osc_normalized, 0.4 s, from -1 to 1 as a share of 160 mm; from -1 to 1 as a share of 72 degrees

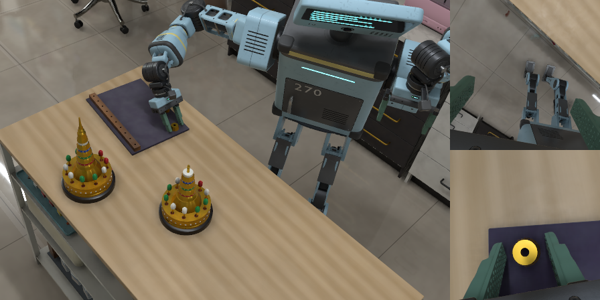R 245 -472 25, 21 46 -86, 91 -42 0, 45. L 364 234 427, 0 0 -100, 0 -100 0, 110. Base. Camera 1525 57 1356, -67 -17 -72, -34 94 9

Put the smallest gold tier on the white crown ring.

[0.001, 0.000, 0.002, 0.000, 0.000, 0.000, 0.63, 0.000, 0.000, 0.000, 0.000, 0.000, 0.000, -1.00, 0.000, 0.000, 0.000]
